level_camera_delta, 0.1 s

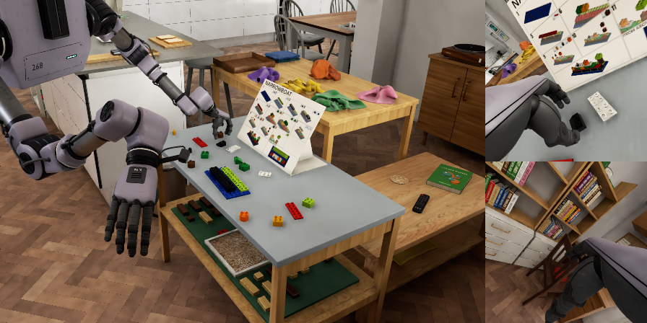R -187 528 695, -9 96 -28, 7 -27 -96, 96, tips 15 -12 123, 26 105 124, 5 106 125, -16 106 122, -40 102 103. L -84 812 1823, 0 100 0, -69 0 -72, 53, tips 15 -12 125, 24 -81 125, 5 -81 125, -11 -40 66, -27 -38 59. Base. Camera 869, 0 46 89, 100 -1 0

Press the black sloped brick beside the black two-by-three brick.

R500500499t500500500i500500500r500500500 L500521500500502500482t500490500i499510500m500510500r500500500l500499499
